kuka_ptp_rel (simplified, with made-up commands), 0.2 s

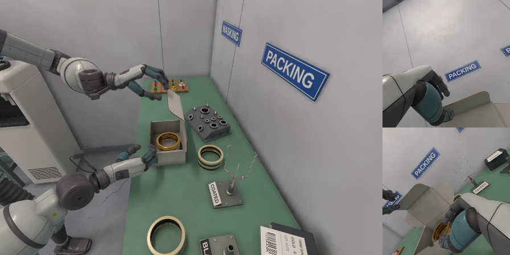R joints 25 21 -47 105 10 -19 95, 592 168 906, 13 96 -24, 99 -13 0, 30, tips 21 33 153, 30 83 154, 6 83 155. L joints 16 55 -25 130 -34 -55 89, 651 311 1081, 81 4 -58, -56 -21 -80, 32, tips 22 -32 154, 30 -84 154, 6 -84 154. Torso joints 542. Base. Camera 776 -308 1400, 0 78 -62, 100 2 2

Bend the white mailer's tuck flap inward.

R: PTP_REL {A1 0.52, A2 0.31, A3 0.17, A4 1.38, A5 0.40, A6 -1.45, A7 0.28}
R: GRIP(29.5)
L: PTP_REL {A1 -7.00, A2 4.76, A3 7.81, A4 -1.32, A5 6.10, A6 6.58, A7 12.37}
L: GRIP(32.1)
